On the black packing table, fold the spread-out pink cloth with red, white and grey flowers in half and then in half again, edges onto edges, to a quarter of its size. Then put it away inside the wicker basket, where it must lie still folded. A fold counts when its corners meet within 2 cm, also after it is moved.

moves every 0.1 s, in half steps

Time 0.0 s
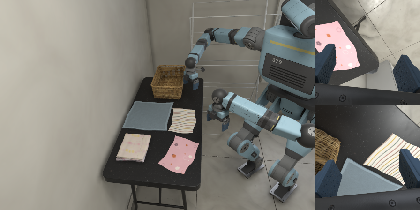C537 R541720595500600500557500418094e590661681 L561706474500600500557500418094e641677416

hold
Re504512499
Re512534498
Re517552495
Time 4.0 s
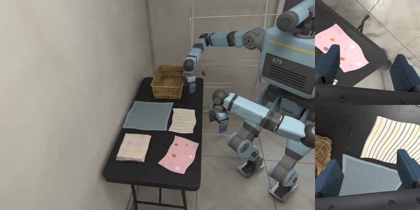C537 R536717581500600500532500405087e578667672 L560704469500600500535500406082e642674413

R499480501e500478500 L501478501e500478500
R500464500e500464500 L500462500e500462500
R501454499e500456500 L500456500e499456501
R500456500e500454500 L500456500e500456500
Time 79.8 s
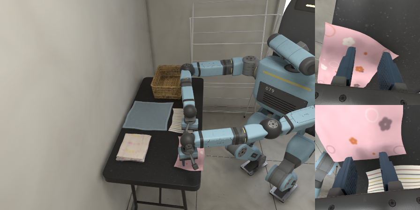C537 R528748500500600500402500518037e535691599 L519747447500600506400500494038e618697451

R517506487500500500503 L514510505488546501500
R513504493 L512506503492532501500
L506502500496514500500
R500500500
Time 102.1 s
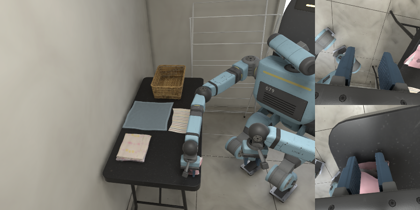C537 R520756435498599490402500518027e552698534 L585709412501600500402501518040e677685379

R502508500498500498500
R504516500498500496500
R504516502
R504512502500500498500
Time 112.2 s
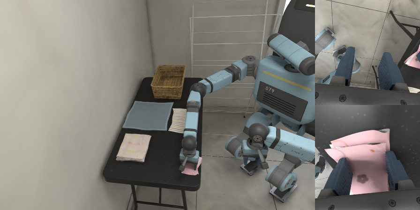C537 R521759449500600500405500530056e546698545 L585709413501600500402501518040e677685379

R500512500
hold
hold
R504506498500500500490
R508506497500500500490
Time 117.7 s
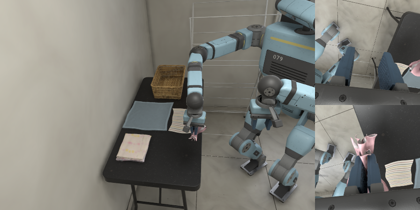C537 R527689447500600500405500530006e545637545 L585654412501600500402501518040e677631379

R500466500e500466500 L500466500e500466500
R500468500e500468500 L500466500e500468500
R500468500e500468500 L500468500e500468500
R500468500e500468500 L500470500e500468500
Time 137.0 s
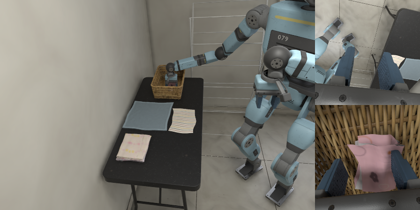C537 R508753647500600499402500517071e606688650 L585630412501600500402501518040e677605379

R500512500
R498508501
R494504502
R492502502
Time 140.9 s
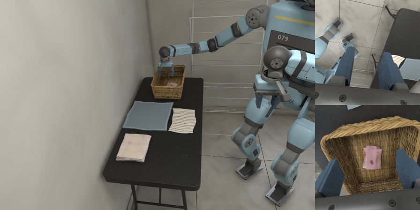C537 R498705616500600500402500517085e590673656 L585630412501600500402501518040e677605379

R492466457e472482495
R496480476e484486500
R498494494
hold
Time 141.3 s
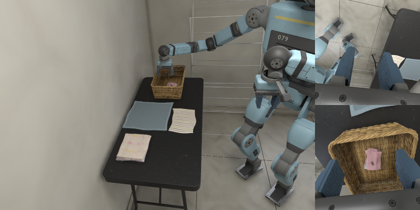C537 R497702611500600500402500517085e586670656 L585630412501600500402501518040e677605379

hold
hold
hold
hold
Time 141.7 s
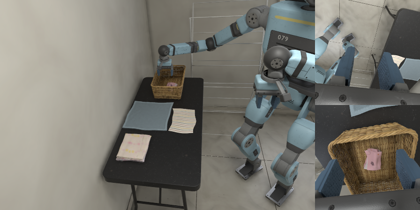C537 R497702611500600500402500517085e586670656 L585630412501600500402501518040e677605379

hold
hold
hold
hold
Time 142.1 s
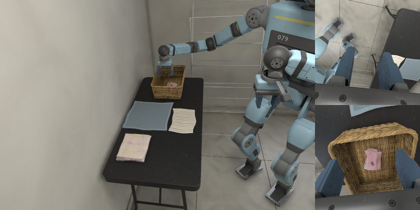C537 R497702611500600500402500517085e586670656 L585630412501600500402501518040e677605379

done
